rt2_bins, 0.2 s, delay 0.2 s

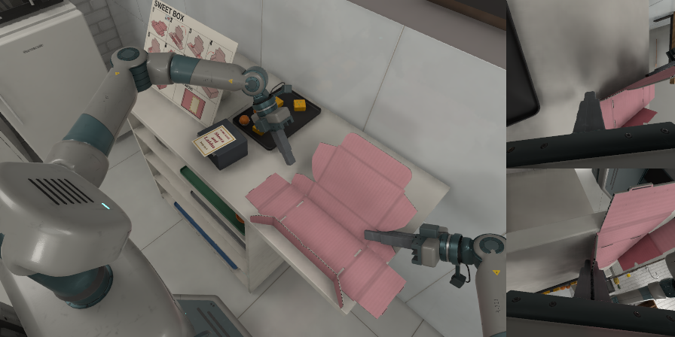R 599 -213 35, -24 82 -51, -90 1 44, 2. L 624 95 43, -1 -62 -79, -1 -79 62, 0. Camera 128 -266 819, 41 43 -80, 72 -69 0

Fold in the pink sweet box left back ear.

0 125 128 128 127 105 128 255 125 118 124 128 128 128 255
